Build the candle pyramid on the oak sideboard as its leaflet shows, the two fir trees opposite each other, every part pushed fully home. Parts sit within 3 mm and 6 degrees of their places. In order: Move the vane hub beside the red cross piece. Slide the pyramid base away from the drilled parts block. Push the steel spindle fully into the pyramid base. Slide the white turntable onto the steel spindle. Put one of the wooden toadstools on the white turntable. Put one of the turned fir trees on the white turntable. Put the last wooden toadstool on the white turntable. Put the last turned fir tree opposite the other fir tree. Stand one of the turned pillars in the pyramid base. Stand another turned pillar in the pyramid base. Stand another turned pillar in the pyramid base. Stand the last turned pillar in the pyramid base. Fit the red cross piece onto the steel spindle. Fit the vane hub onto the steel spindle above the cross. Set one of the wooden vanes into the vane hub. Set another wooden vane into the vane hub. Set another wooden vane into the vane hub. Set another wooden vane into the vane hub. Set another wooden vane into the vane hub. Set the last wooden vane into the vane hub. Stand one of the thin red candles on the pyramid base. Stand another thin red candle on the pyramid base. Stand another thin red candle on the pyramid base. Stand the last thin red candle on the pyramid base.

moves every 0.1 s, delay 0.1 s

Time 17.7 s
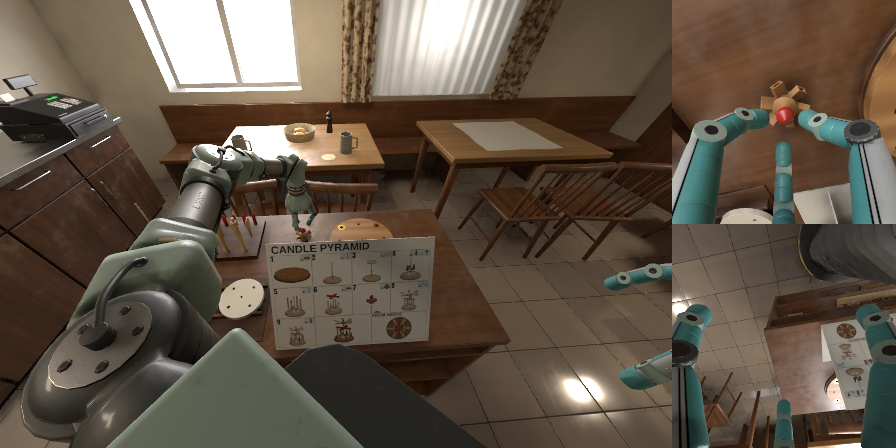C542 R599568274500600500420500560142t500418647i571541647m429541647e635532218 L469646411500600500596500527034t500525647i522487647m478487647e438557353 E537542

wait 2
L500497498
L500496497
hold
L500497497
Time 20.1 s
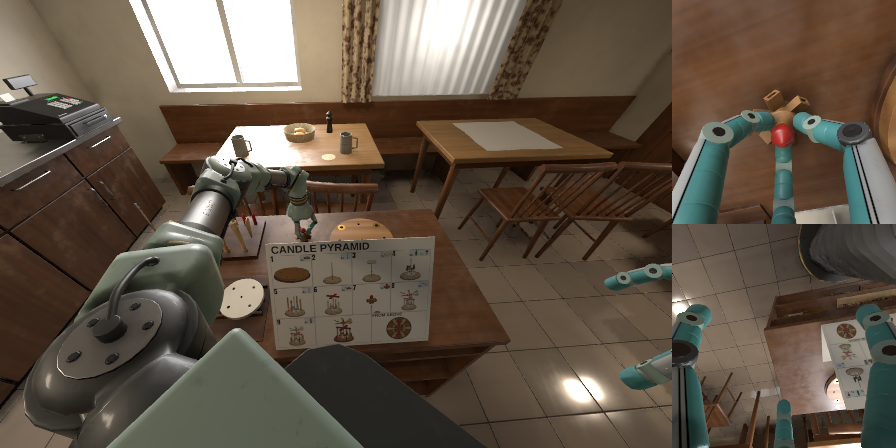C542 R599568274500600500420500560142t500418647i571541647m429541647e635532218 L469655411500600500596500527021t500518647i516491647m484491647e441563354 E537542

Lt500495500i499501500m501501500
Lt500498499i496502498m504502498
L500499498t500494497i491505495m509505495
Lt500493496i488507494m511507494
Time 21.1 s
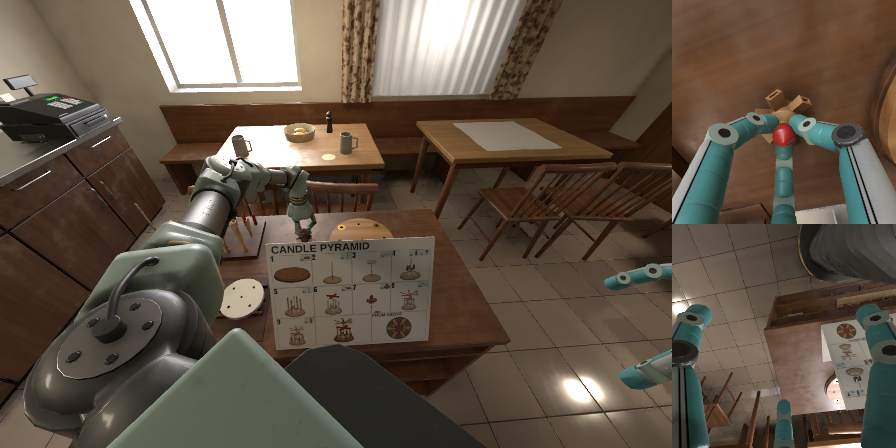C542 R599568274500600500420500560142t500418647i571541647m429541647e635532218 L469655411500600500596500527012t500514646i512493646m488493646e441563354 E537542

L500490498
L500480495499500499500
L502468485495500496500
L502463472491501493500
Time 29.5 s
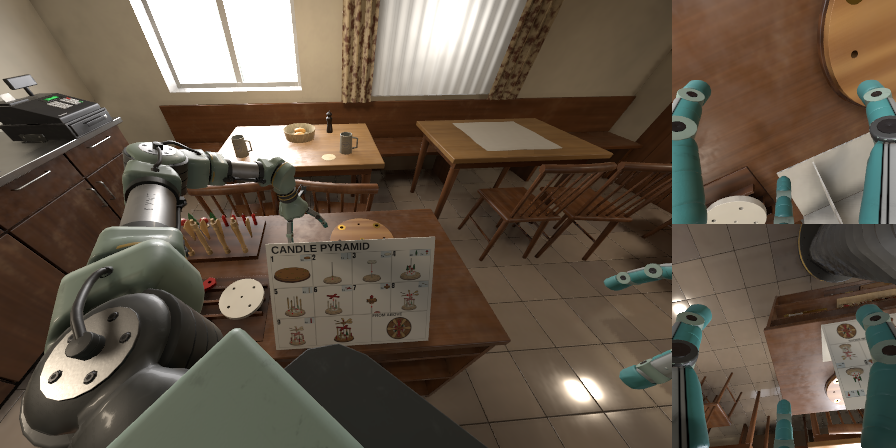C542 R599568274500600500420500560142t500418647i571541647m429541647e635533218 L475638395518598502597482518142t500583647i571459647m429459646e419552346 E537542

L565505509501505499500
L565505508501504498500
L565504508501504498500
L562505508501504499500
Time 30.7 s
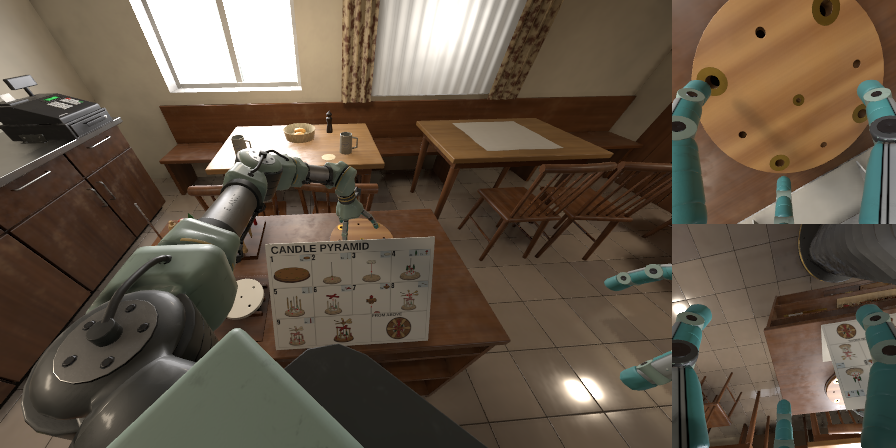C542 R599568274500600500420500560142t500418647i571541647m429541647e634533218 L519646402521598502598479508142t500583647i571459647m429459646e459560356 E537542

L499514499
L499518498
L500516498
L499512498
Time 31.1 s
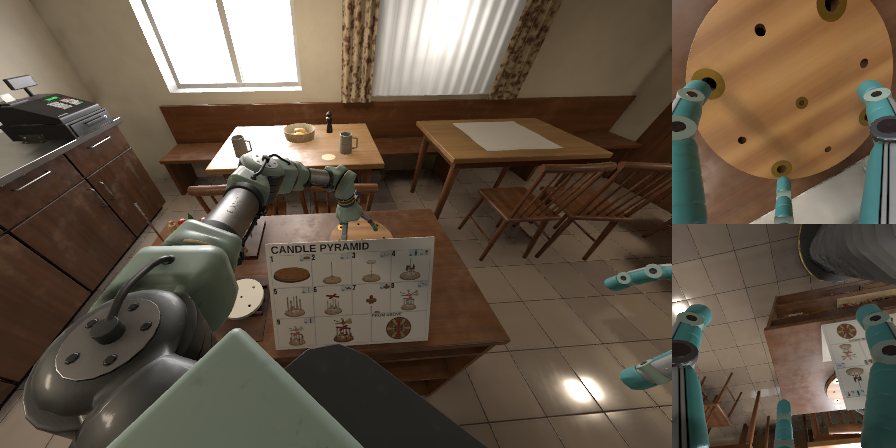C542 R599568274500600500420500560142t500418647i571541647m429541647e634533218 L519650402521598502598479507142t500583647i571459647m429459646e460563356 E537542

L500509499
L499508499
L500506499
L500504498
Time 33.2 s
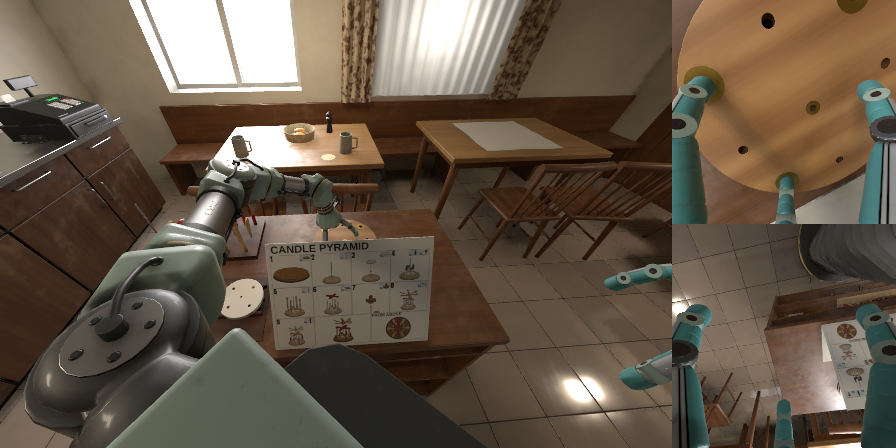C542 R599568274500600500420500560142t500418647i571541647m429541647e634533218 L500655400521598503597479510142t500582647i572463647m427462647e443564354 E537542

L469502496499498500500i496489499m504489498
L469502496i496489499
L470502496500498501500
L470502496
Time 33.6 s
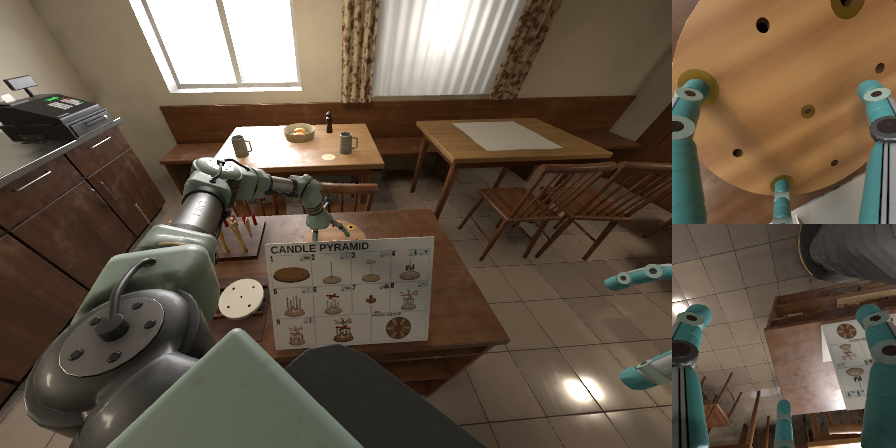C542 R599568274500600500420500560142t500418647i571541647m429541647e634533218 L491655400521598503597478511142t500583647i572458646m428455645e436564353 E537542

L470502495499498501500i495493500m504497501
L470502495499498500500m505498501
L470502495i495495501m505499502
L470502496499498500500m506499502
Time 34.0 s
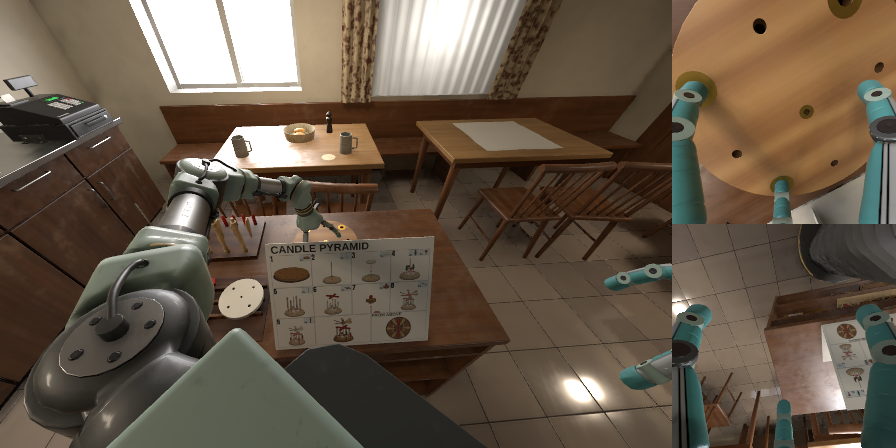C542 R599568274500600500420500560142t500418647i571541647m429541647e634533218 L483655399521598503597479512142t500583647i572456646m428455645e430563351 E537542

L469502496i495496501m506499502
L470502495499498501500m506499502
L470502495i495496500
L470502495499498500500m507498501
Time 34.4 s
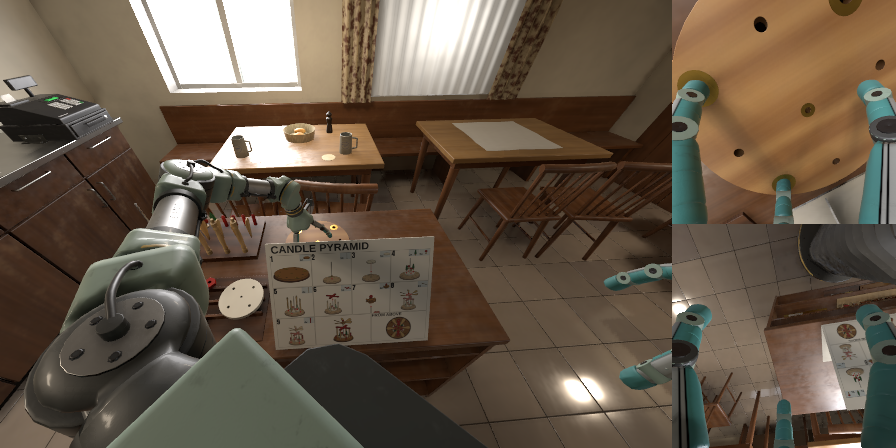C542 R599568274500600500420500560142t500418647i571541647m429541647e634533219 L475655398521598504597479514142t500583647i572458647m428458646e424562348 E537542

L469502495499498500500i494496500m507498501
L469502495
L470502495499498501500m507497502
L470502495i494495501
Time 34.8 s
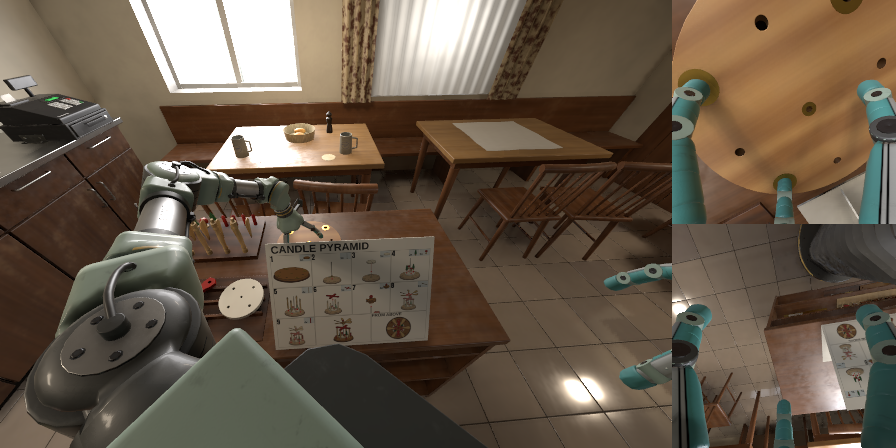C542 R599568274500600500420500560142t500418647i571541647m429541647e634533218 L466655397521598504597479515142t500582647i572459646m428460646e418562346 E537542

L472502495500498500500
L473502495500498500500i493495502m508496502
L480502496
hold
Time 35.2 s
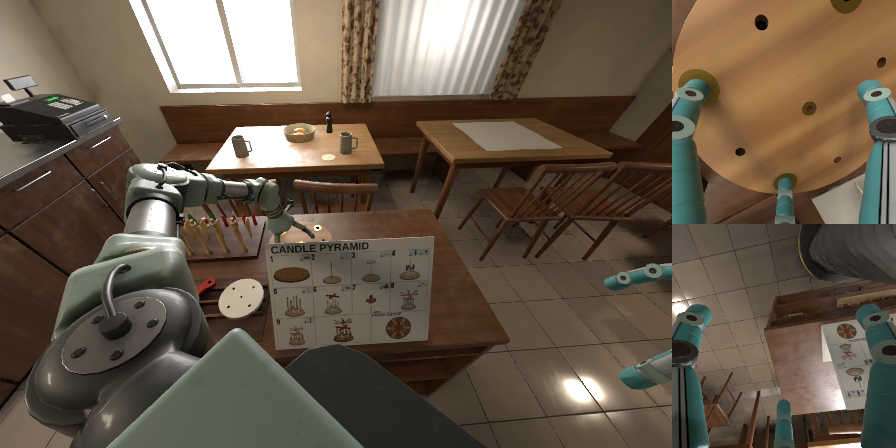C542 R599568274500600500420500560142t500418647i571541647m429541647e634533219 L458655396521598504596479517142t500582647i572459646m428460647e413561343 E537542

hold
Li493494501m509495501
hold
Lm509494501
L498502498i492494501m509494502
L501501499
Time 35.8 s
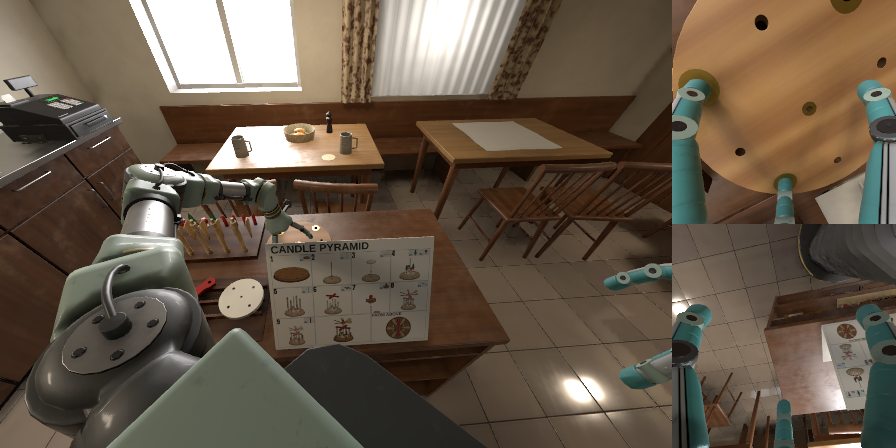C542 R599568274500600500420500560142t500418647i571541647m429541647e634533219 L457655396521598504596479517142t500582647i572459647m428460646e412561342 E537542

L502495499m510494502
L501486499t500495500i495499501m505498501
L499474499t500488500i498502501m502502501
L499464498t500488500i501503500m499503500e493483497
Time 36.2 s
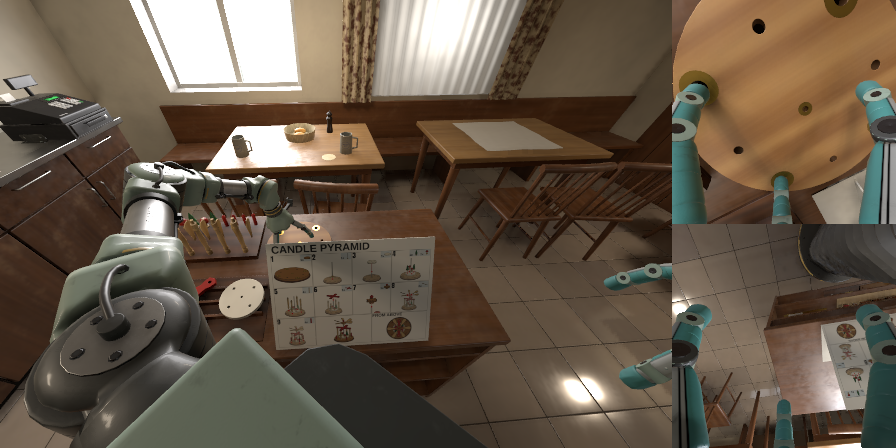C542 R599568274500600500420500560142t500418647i571541647m429541647e635533218 L459653396520598504596479517142t500579647i568456647m432456647e413561342 E537542

L501452498t500490500i503503500m497503500e492480497
L501444498t500494500e491481495
L501439499t500495500
L502438499
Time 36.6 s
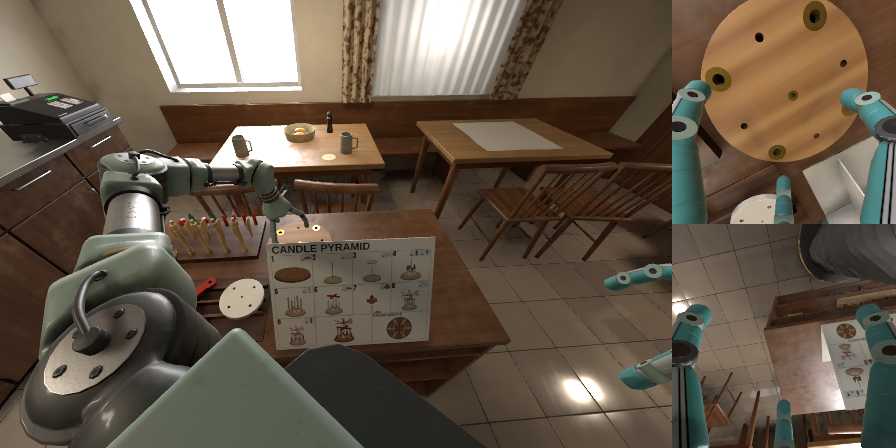C542 R599568274500600500420500560142t500418647i571541647m429541647e635533218 L459636396521598504596479517138t500567647i571459647m429459647e409554340 E537542

L502439499t500497500
L502443499t500497500
L501453499
L501465499
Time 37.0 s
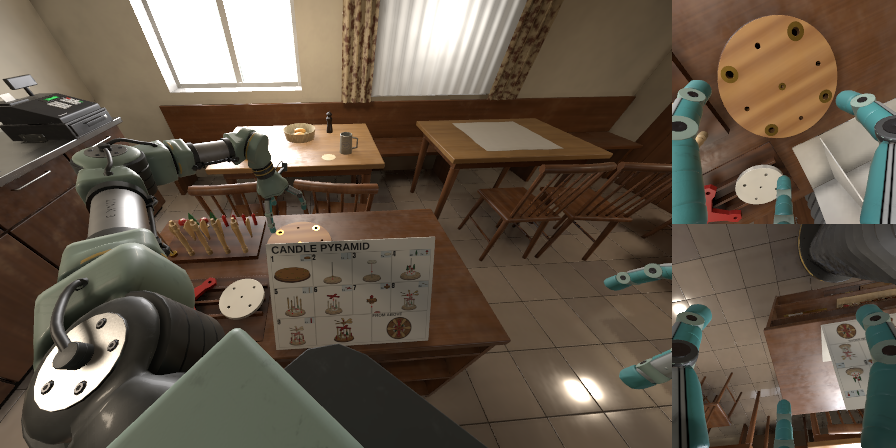C542 R599568274500600500420500560142t500418647i571541647m429541647e635533218 L459616397521598504596479517135t500563647i571459647m429459647e405550338 E537542

L501480498t500499500
Lt500499500
L500497498t500501500
L500498499t500503501i490506503m510506503
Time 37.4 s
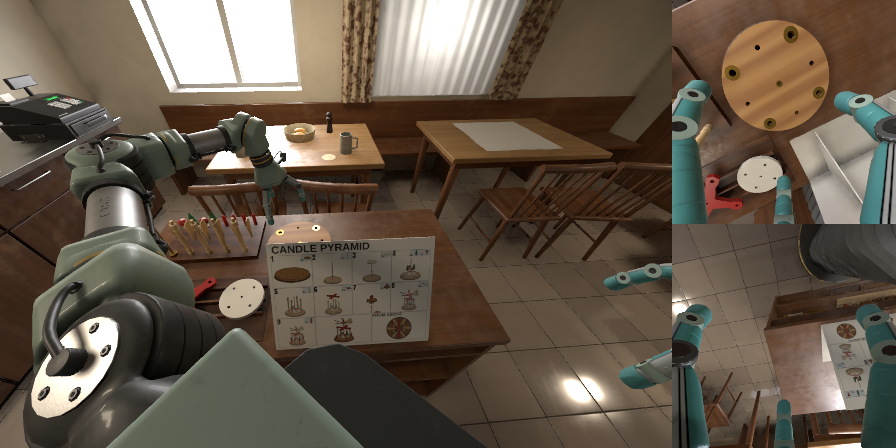C542 R599568274500600500420500560142t500418647i571541647m429541647e635533218 L460609396521598504596479517134t500561647i571459647m429459647e405548337 E537542

Lt500507500i497502500m503502500
Lt500498499i491505499m508505499
Lt500496499i494503498m506503498
Li492504499m507504499
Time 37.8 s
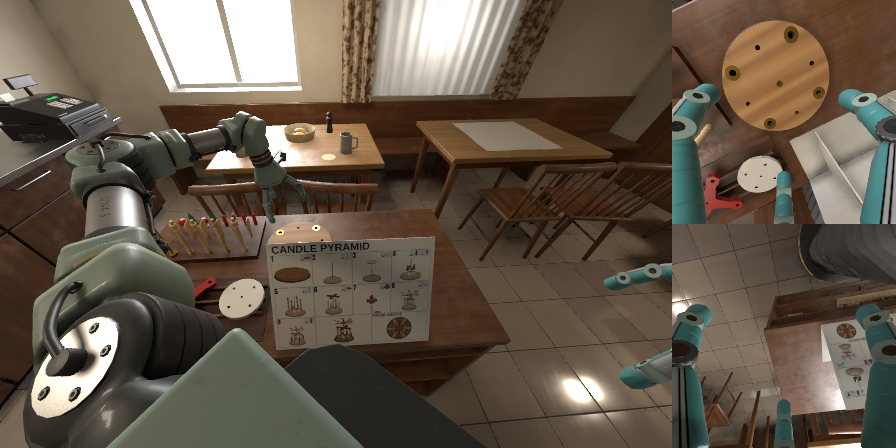C542 R599568274500600500420500560142t500418647i571541647m429541647e635533218 L459609397521598504596479517124t500564647i563464648m437464648e405548337 E537542

Lt500497500i491505499m509505499
Lt500497500i490506500m509505500 B496503498
Lt500497500i490506500m510506500 B490510495
Lt500495500i489506500m510506500 B482517491
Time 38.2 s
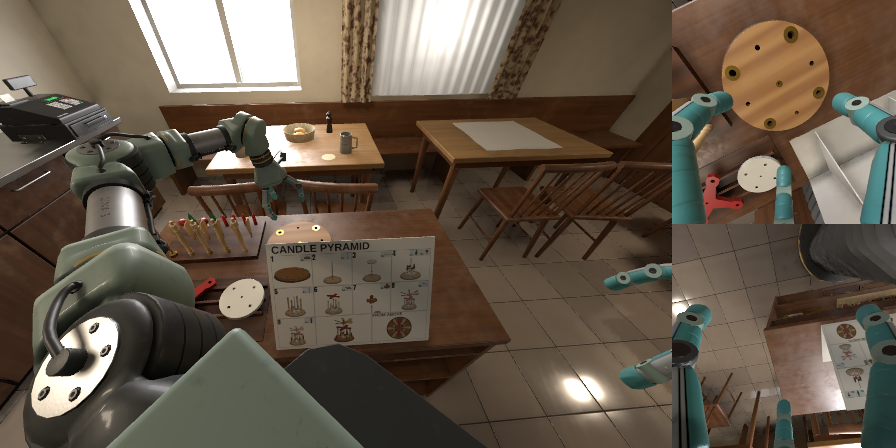C543 R599568274500600500420500560142t500418647i571541647m429541647e634533218 L459609396520598504596479517104t500559647i552470647m447470647e404548337 E537542

Lt500495500i490506500m510506500 B475524488
Lt500494500i490506500m510506500 B468531485
Lt500493500i490506500m510506500 B462537482
Lt500493500i490506500m510506500 B457541479
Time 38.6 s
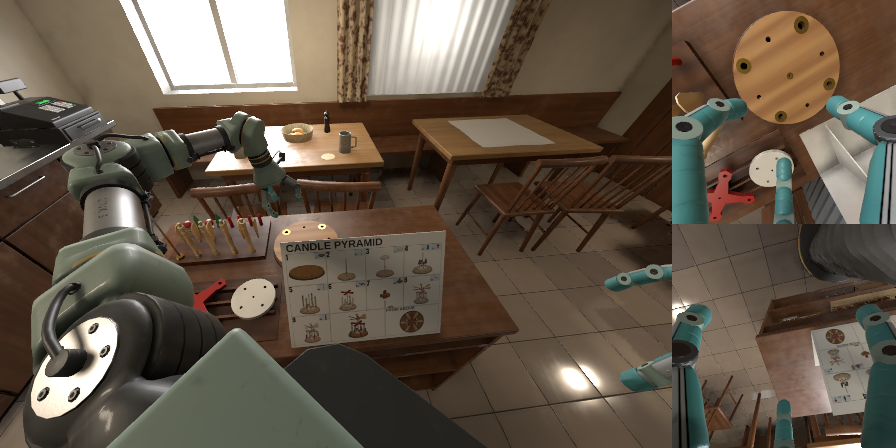C542 R599568274500600500420500560142t500418647i571541647m429541647e636533220 L458609396521598504596479517082t500553647i540477647m459476647e405548337 E537542

Lt500491500i490506500m511506500 B454544477
Lt500488500i490506500m511506500 B452547476
Lt500488500i489506500m511506500 B450549476
Lt500488500i495503500m505503500 B450549476
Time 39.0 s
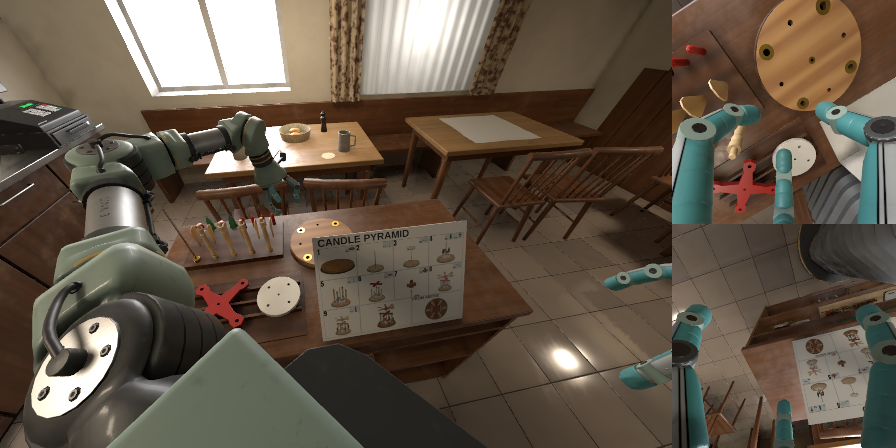C542 R599568274500600500420500560142t500418647i571541647m429541647e638533220 L459609397521598504596479517055t500541647i528484647m471483647e407548337 E537542

Lt500488500i495503500m505503500 B451548476
Lt500495499i493504498m508504498 B453546477
Lt500486495i479512491m521512491 B455543478
Lt500498500i499501500m501501500 B459539480
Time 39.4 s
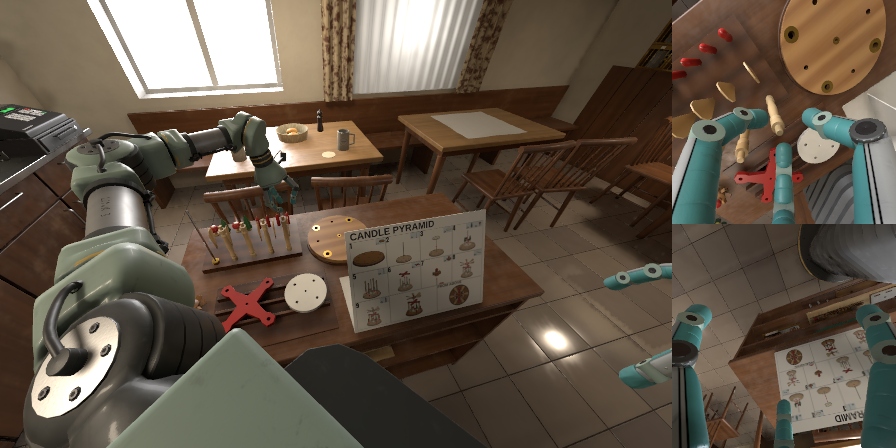C542 R600568275500600500420500560142t500418647i571541647m429541647e639533220 L460609397521598504596479517035t500529646i520488646m479488646e408548338 E537542

Lt500490497i492505496m508505496 B465534483
Lt500502502i510494504m490494504 B471528486
Lt500502502 B478522489
B485515493
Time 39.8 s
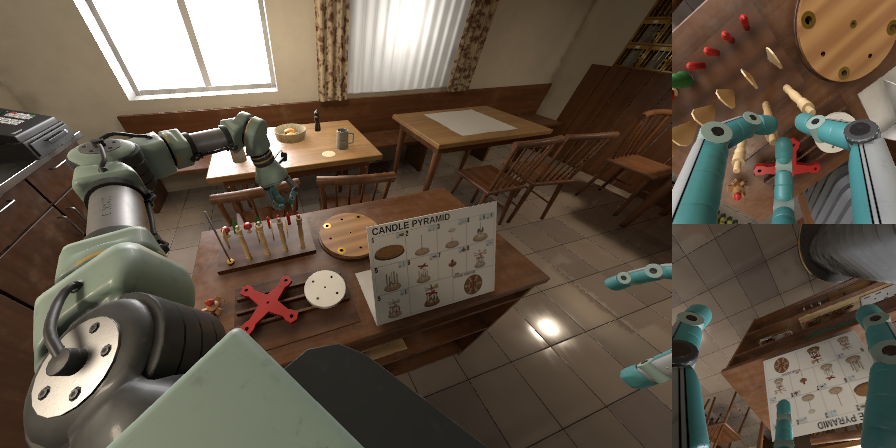C542 R600568275500600500420500560142t500418647i571541647m429541647e638533219 L461609397521598504596479517023t500522645i516491644m484491644e408548338 E537542

B493507497
hold
hold
L490500499499498500500 B500500500
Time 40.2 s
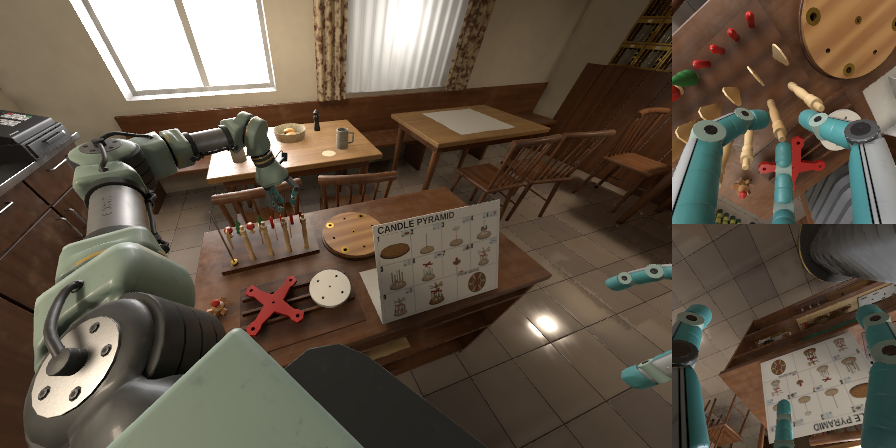C542 R601568275500600500420500560142t500418647i571541647m429541647e636533218 L461609397521598504596479517034t500525647i521488646m478487646e407547338 E537542

L473504500497495499500
L454507502495492499500
L444508503493490499500
L439505502492489499500
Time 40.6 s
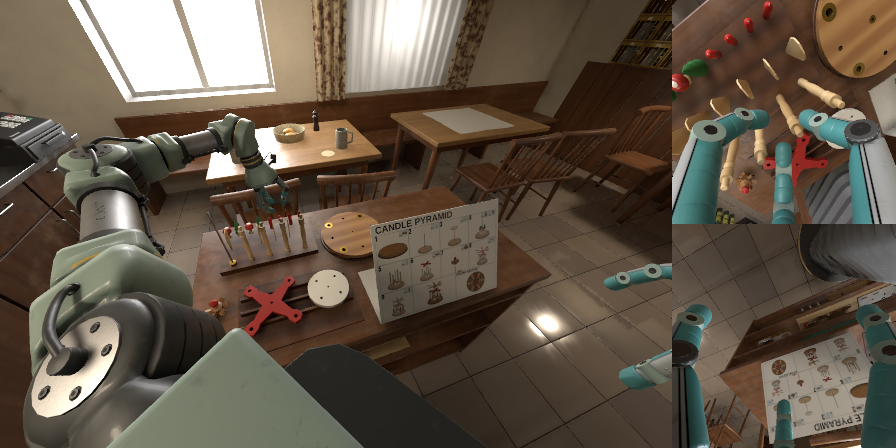C542 R599568274500600500420500560142t500418647i571541647m429541647e635533218 L450611397521598501595479524034t500525647i521487646m478487646e403549336 E537542

L438501501491488499500
L438497498491487500500
L437494495490486501500
L438494488489484501500
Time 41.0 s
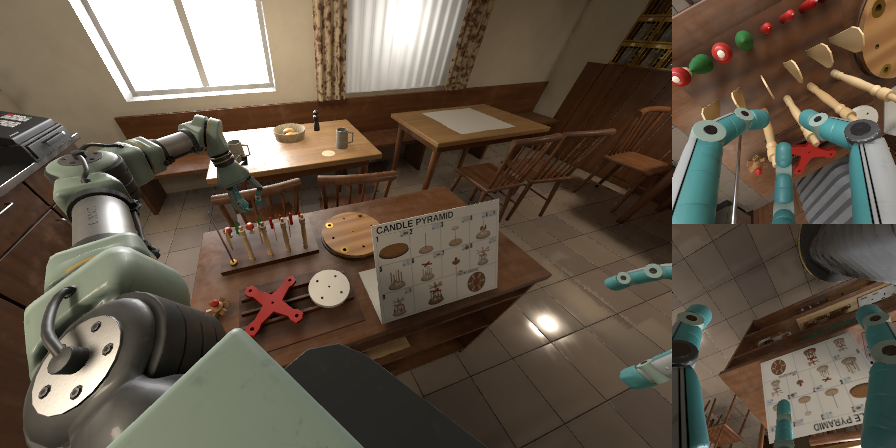C542 R600568274500600500420500560142t500418647i571541647m429541647e635533218 L428612398523597493590482540034t500525647i521487646m478487646e399550333 E537542

L440497482488483501500
L449504473487483501500
L461512466487483502500
L479524460488484502500
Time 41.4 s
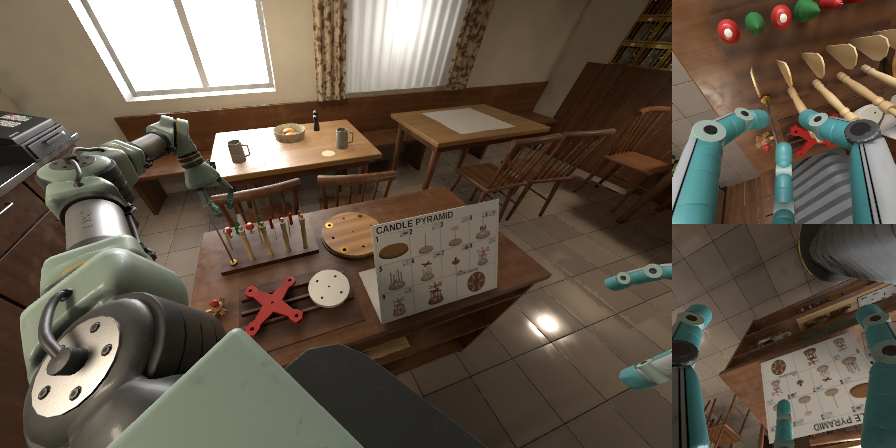C542 R600568274500600500420500560142t500418647i571541647m429541647e635533218 L408613391525596484579490560034t500525647i521487646m478487646e397551331 E537542

L494533458489486503500
L504534464492490502500
L508529474495493501500
L507518486
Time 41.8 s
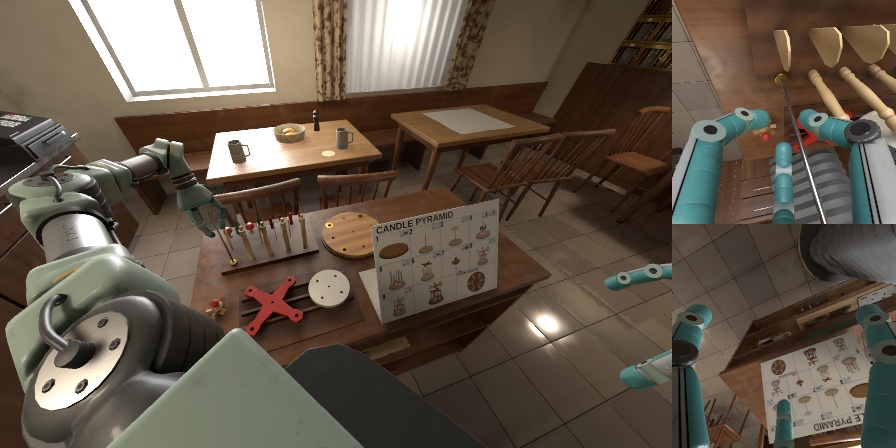C542 R600568274500600500420500560142t500418647i571541647m429541647e635533218 L405624378525594476569500573034t500525647i521487646m478487646e391555323 E537542

hold
L501501498500500500500
hold
hold
L502508497
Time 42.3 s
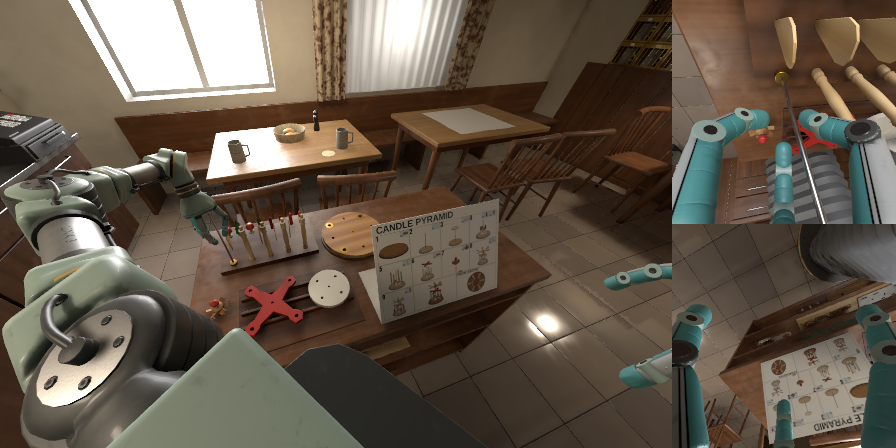C542 R600568275500600500420500560142t500418647i571541647m429541647e635533218 L406628376526593475567501574034t500525647i521487646m478487646e389556322 E537542

L505518496
L509527495
L511528495
L511525496
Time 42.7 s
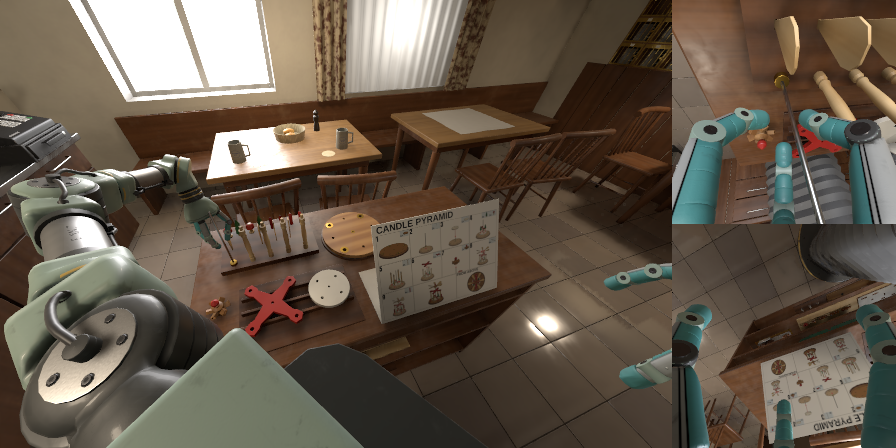C542 R600568275500600500420500560142t500418647i571541647m429541647e635533218 L408633376525593475567501574034t500525647i521487646m478487646e390556323 E537542

L509519496
L505510497
hold
hold
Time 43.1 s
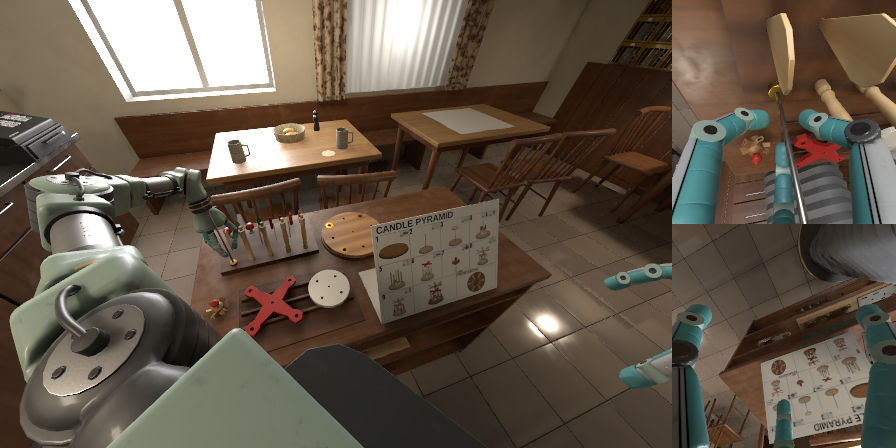C542 R600568275500600500420500560142t500418647i571541647m429541647e635533218 L411641375525593475567501574034t500525647i521487646m478487646e392557325 E537542

Lt500495500i497502500m503502500
Lm504502500
Lt500494500i496502500m504502500
Lt500494500i496502500m504502500
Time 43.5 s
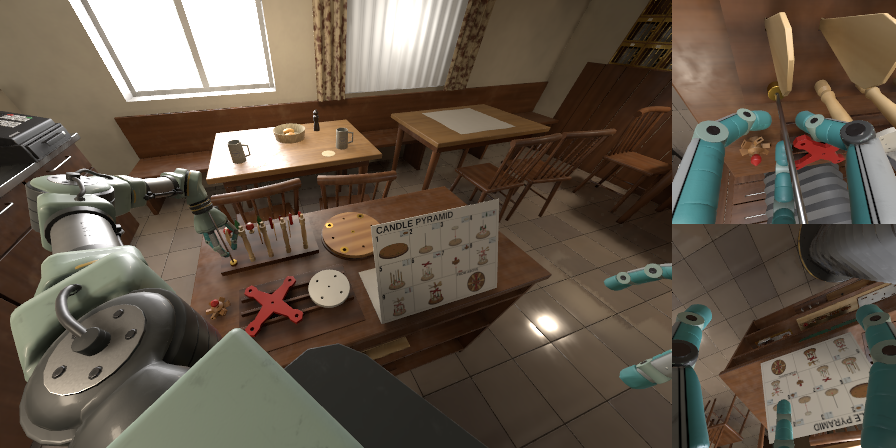C542 R600568275500600500420500560142t500418647i571541647m429541647e635533218 L411641375526593475567501574028t500521647i519489646m481489646e392557325 E537542

Lt500495500i496502500m504503500
Lt500494500i496502500m504503500
Lt500495500i496502500m504503500
Lt500495500i496503500m504502500
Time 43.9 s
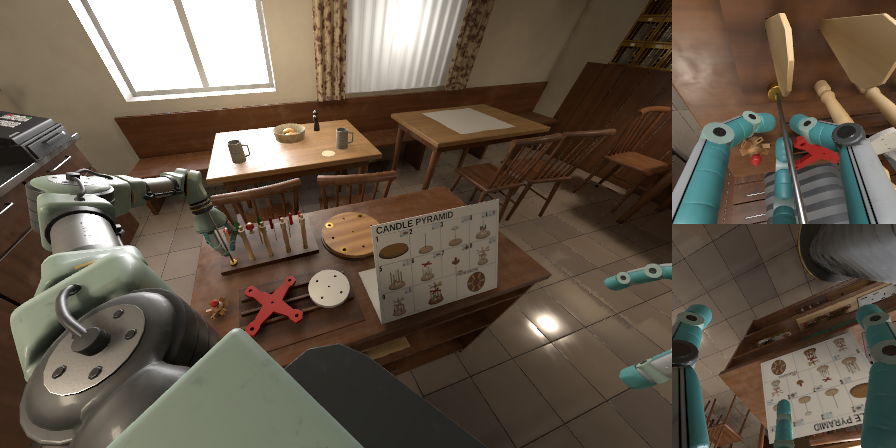C542 R600568275500600500420500560142t500418647i571541647m429541647e635533218 L411641375526593475567501574017t500514647i515491646m485492646e392557325 E537542

Lt500494500i496503500m504502500
Lt500494500i496503500m504502500
Lt500494500i496502500m504503500
Lt500499499i496502500m504503500
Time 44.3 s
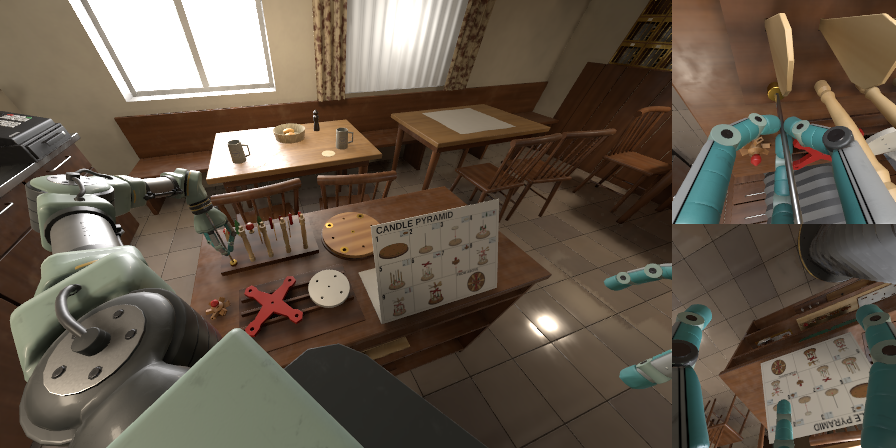C542 R600568275500600500420500560142t500418647i571541647m429541647e635533218 L411641375526593475567501574006t500508647i511494647m489494647e392557325 E537542

Lt500500499i496502500m500500499
Lt500495498i497502498m504502498
Lt500490496i493504495m509505495
Lt500489496i491505494m512506494
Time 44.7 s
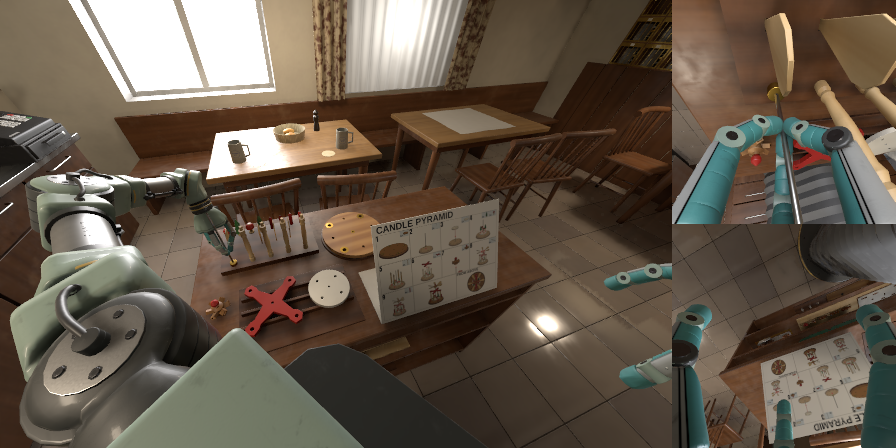C542 R600568275500600500420500560142t500418647i571541647m429541647e635533218 L411641375526594475567501574003t500507647i509495647m490494647e392557325 E537542

hold
Lm511507493
hold
Lt500492495m512507493
hold
Li491503495m512508492
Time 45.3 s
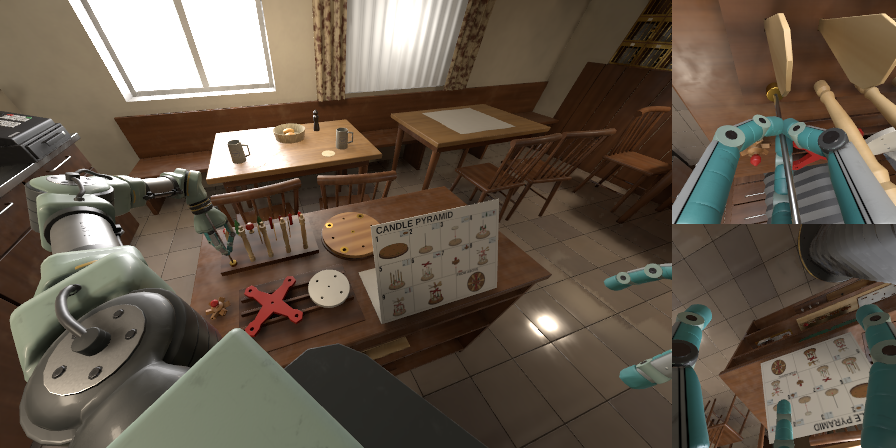C542 R600568274500600500420500560142t500418647i571541647m429541647e635533218 L411641375526593476567501574001t500505647i508496646m490494647e392557325 E537542

Lt500491495i490503495
Lm513508492
L500495498
L501488498
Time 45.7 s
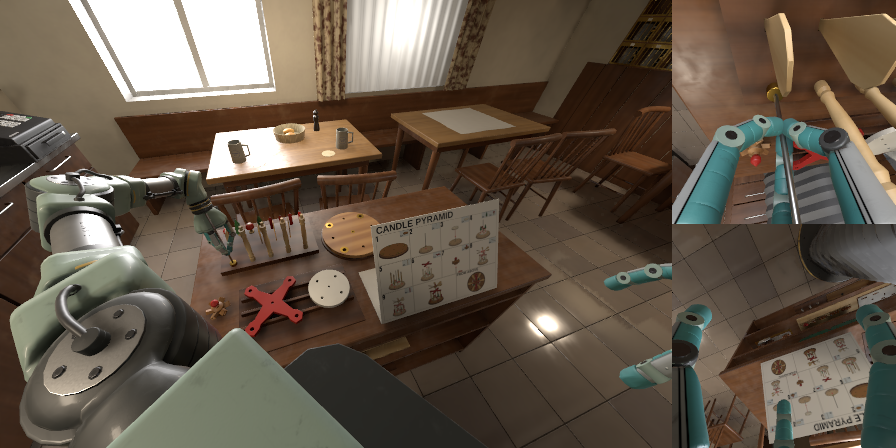C542 R600568274500600500420500560142t500418647i571541647m429541647e635533218 L411641375526593475567501574001t500505647i508496645m490495647e392557325 E537542

L502478500t500490494i489504494m514508491
L504468502t500489494i488504493m515509490
L511460510501497502500
L521456522501494504500
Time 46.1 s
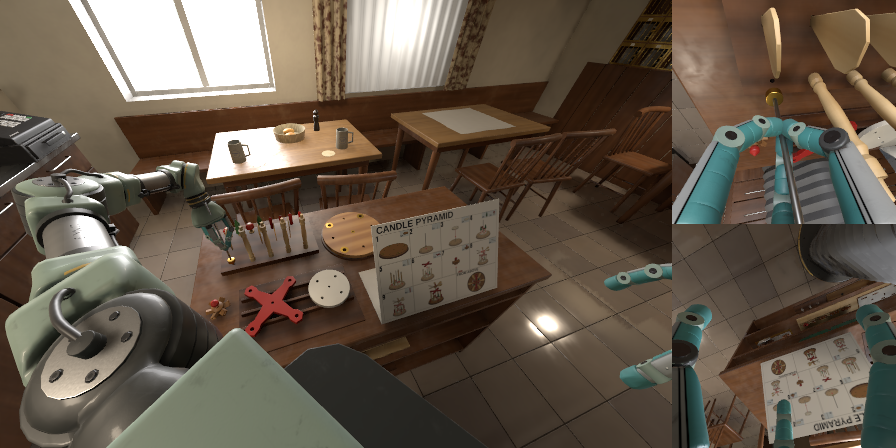C542 R600568274500600500420500560142t500418647i571541647m429541647e635533218 L412634375526594476567501574000t500505646i507496645m490495647e390556323 E537542

L531454532502492505500
L536454537501491506500i489508493m514504493
L539456538502490507500
L541459538502489507500
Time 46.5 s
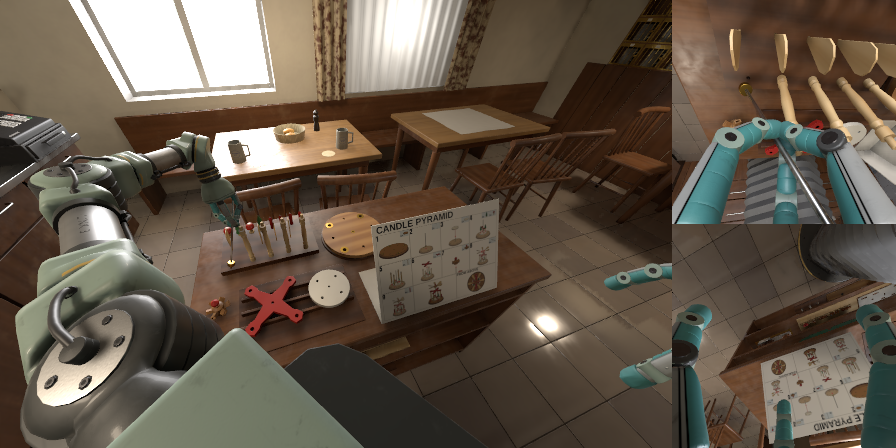C542 R600568275500600500420500560142t500418647i571541647m429541647e635533218 L422619387522595480559503580000t500501645i506494645m491499645e395554328 E537542

L544464537503488506500
L547468537503487506500m515504492
L551473536504486505500i489509492
L554479535504485505500t500494497i492507495m512502494e552484530
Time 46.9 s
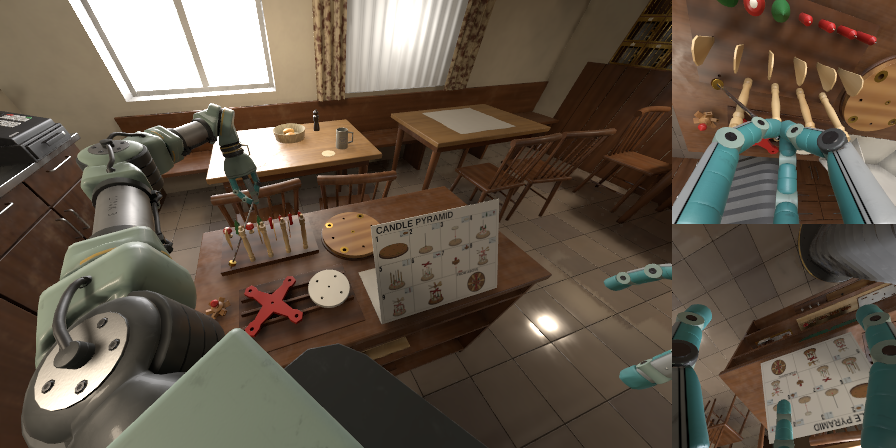C542 R600568274500600500420500560142t500418647i571541647m429541647e635533218 L437607401517597486546505588000t500502645i506494646m490499646e408548339 E537542

L557488532505484504500t500500499i499503499m505498499e551488527
L560495529505483504500m505497499e552494524
L562504524505482503500t500500499i499502498m505497498e548503519
L563511519505482501500i498502498
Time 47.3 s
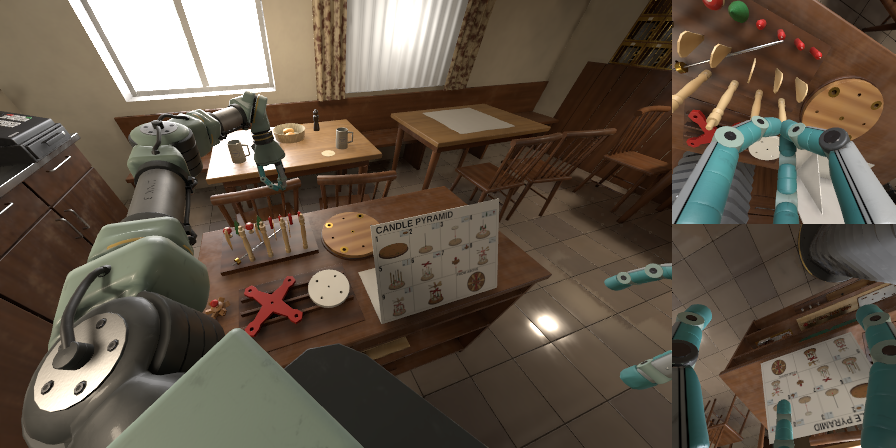C542 R599568274500600500420500560142t500418647i571541647m429541647e635533218 L457603413514599494528502596001t500504645i508494646m489498647e424544348 E537542

L562518514505481499500m505498498
L561524510505481498500
L560528505504481497500
L559531501504481496500t500502501i499501501m504498501
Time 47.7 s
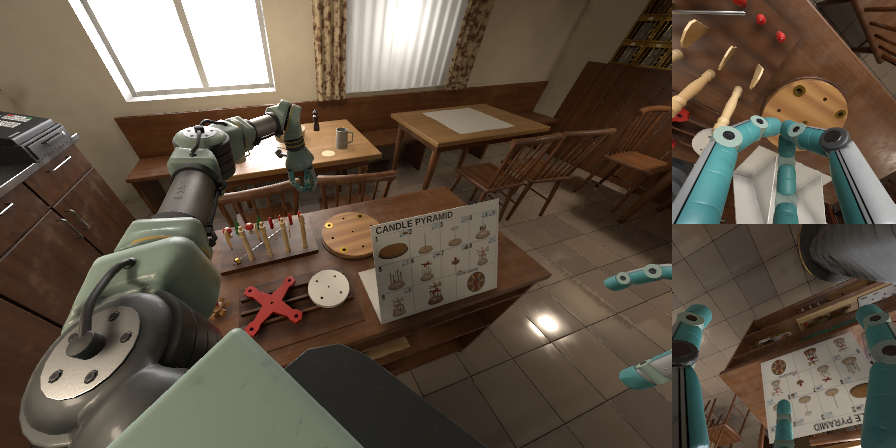C542 R599568274500600500420500560142t500418647i571541647m429541647e635533218 L479610419514599502505497600001t500504645i508494646m489497646e438548353 E537542

L559532496503481495500
L558532493503481494500
L558531489502480492500i496502500m505501499
L557529486501480491500t500501500i497502499m503501498
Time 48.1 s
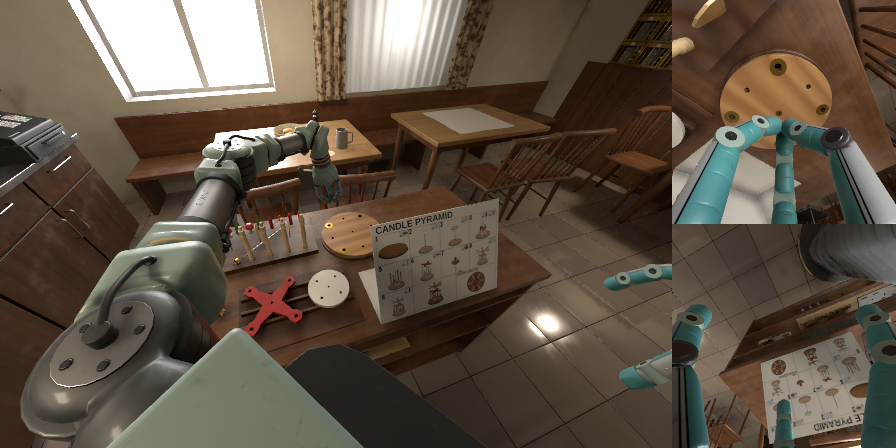C542 R599568274500600500420500560142t500418647i571541647m429541647e634533218 L500622418519598509482494598002t500506646i508494647m491495648e447555355 E537542

L550526485500482491500t500498499i496503497m506503497
L538524488500486493500i496503497m506503497
L523519491500491495500
L510511495m505502497
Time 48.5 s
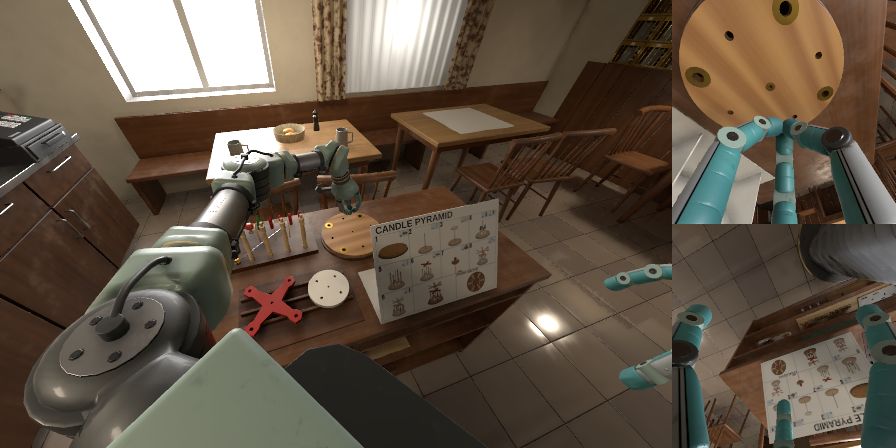C542 R599568274500600500420500560142t500418647i571541647m429541647e634533218 L517632414525596514462497592000t500506646i507495647m492496647e453563355 E537542

hold
hold
hold
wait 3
L499498498
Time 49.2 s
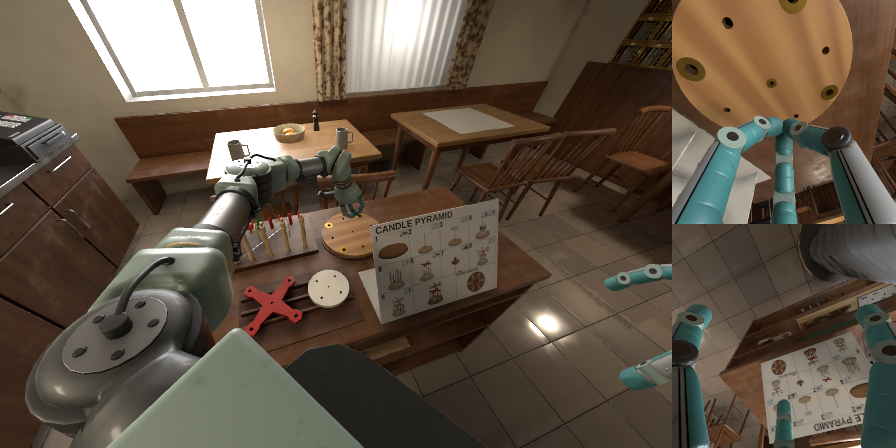C542 R599568274500600500420500560142t500418647i571541647m429541647e634533218 L519634414527595514460498591000t500506646i507495647m492496647e454565355 E537542

hold
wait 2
L497488497500499500500t500498499i497502498m504502498
L493477495499498500500t500505500i502499499m498498499
L478469489498494500500t500516500i512493500m488492500
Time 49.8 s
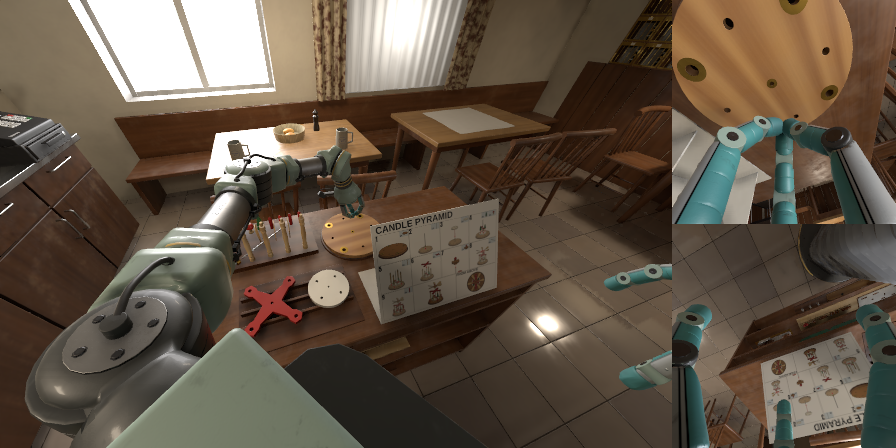C542 R599568274500600500420500560142t500418647i571541647m429541647e634533218 L518634414527595514459498591000t500506646i507495647m492496647e454564355 E537542

L463468482496491501500t500521500i518490500m482489500
L450468477495488501500t500520501i517491501m483490501
L445469476495486501500t500511500
L443470478495485501500t500505500
